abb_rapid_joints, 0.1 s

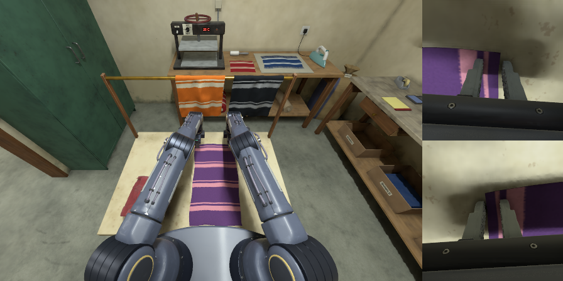R joints -14 91 -46 30 29 67 -90, 677 -117 814, 0 0 -100, -100 0 0, 19. L joints -15 93 -40 27 22 68 -84, 676 83 814, 0 0 -100, 100 0 0, 25. Torso joints 589. Base. Head 0 50. Camera 52 0 1599, 64 0 -77, 0 -100 0
T_ROB_R: MoveAbsJ [-14.5,91.5,-45.7,29.8,28.9,66.9,-89.7], vmax, fine, tool0;
T_ROB_R: g_MoveTo 19.3;
T_ROB_L: MoveAbsJ [-15.4,92.7,-39.7,26.5,21.7,67.8,-84.3], vmax, fine, tool0;
T_ROB_L: g_MoveTo 24.7;
Set_torso [589.4];
Set_base [0.0,0.0,0.0];
Set_head [0.0,49.9];

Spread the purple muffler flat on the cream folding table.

T_ROB_R: MoveAbsJ [-15.7,90.3,-45.5,33.6,29.1,64.5,-90.7], vmax, fine, tool0;
T_ROB_R: g_MoveTo 0.0;
T_ROB_L: MoveAbsJ [-16.6,91.4,-39.4,30.6,21.9,65.5,-85.1], vmax, fine, tool0;
T_ROB_L: g_MoveTo 0.6;
Set_base [-0.1,0.0,0.0];
Set_head [0.1,49.9];
